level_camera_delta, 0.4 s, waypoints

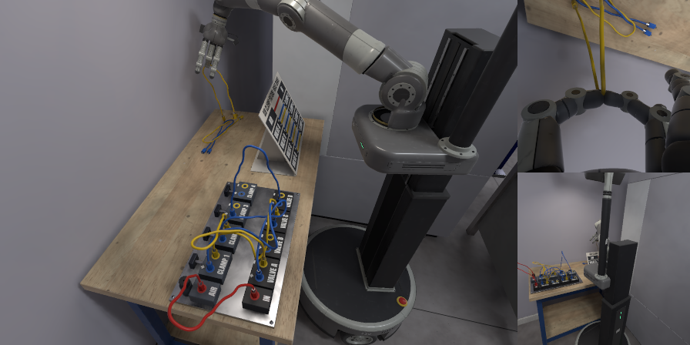R -235 429 1219, -37 92 -14, 7 -12 -99, 0, tips 0 -12 158, 30 95 176, 0 7 161, -30 94 176. Base. Camera 747, -1 65 76, 100 2 0

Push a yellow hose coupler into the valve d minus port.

R510464514500500500500t500509495i500499500m500487492r500500501 B500500500
